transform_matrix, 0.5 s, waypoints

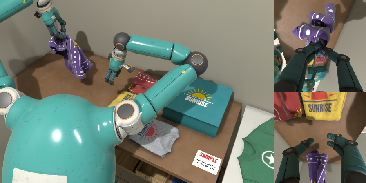R 390 -102 150, 16 25 -96, -94 33 -7, 35, tips 0 -27 145, 12 26 147, -12 26 146. L 495 166 291, 20 -19 -96, 95 -20 24, 0, tips 0 10 146, 12 -3 147, -12 -3 147. Base. Camera -488 -357 897, 73 12 -68, 16 -99 0
right matrix: -0.303 -0.940 0.155 0.390 -0.910 0.334 0.245 -0.102 -0.282 -0.067 -0.957 0.150; gripper: 0.035; thumb: 0.000 -0.027 0.145; index: 0.012 0.026 0.147; middle: -0.012 0.026 0.146
left matrix: 0.235 0.951 0.200 0.495 0.961 -0.197 -0.195 0.166 -0.146 0.238 -0.960 0.291; gripper: 0.000; thumb: 0.000 0.010 0.146; index: 0.012 -0.003 0.147; middle: -0.012 -0.003 0.147
base: 0.000 0.000 0.000

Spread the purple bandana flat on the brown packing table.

right matrix: -0.302 -0.940 0.159 0.392 -0.906 0.335 0.260 -0.089 -0.298 -0.065 -0.952 0.152; index: 0.012 0.026 0.146; middle: -0.012 0.026 0.147
left matrix: 0.276 0.940 0.202 0.480 0.947 -0.229 -0.227 0.156 -0.167 0.253 -0.953 0.300; thumb: 0.000 -0.006 0.138; index: 0.012 0.009 0.141; middle: -0.012 0.009 0.141
